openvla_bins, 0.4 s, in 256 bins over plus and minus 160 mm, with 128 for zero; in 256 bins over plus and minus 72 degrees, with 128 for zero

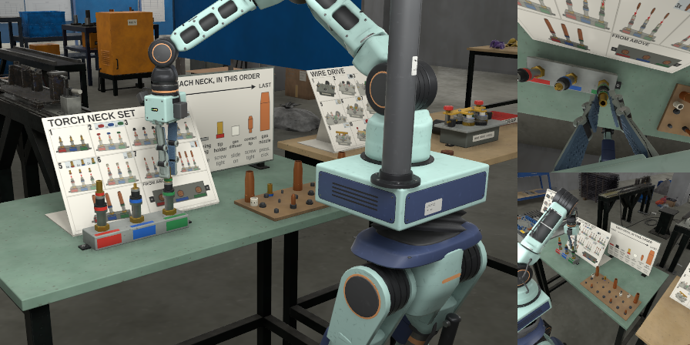R -221 -11 1610, 0 96 28, 42 -25 87, 21. Base. Camera 586, 0 -96 -28

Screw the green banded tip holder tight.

128 128 128 128 128 128 0 128 128 128
